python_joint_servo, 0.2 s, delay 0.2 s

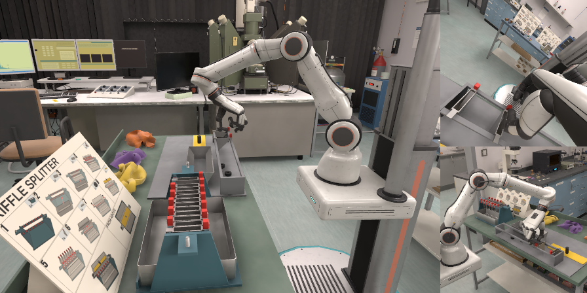R joints 29 28 87 -60 121 111, 447 -308 104, 0 0 -100, -100 -3 0, 13, tips 25 42 155, 25 91 157, 9 61 105, -14 57 93, -31 56 84. Torso joints 436. Base. Camera 555 970 509, -4 -94 -35, -100 4 1
arm.servo_j([0.498, 0.488, 1.510, -1.040, 2.116, 1.930])
arm.gripper.move(0.013)
arm.move_thumb(0.025, 0.042, 0.155)
arm.move_index(0.025, 0.091, 0.157)
arm.move_middle(0.009, 0.061, 0.105)
arm.move_ring(-0.014, 0.057, 0.093)
arm.move_little(-0.031, 0.056, 0.084)
torso.move(0.436)
base.move(0.000, 0.000, 0.000)

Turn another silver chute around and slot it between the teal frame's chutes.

arm.servo_j([0.496, 0.485, 1.516, -1.036, 2.111, 1.935])
arm.gripper.move(0.014)
arm.move_middle(0.009, 0.062, 0.105)
arm.move_little(-0.030, 0.055, 0.084)
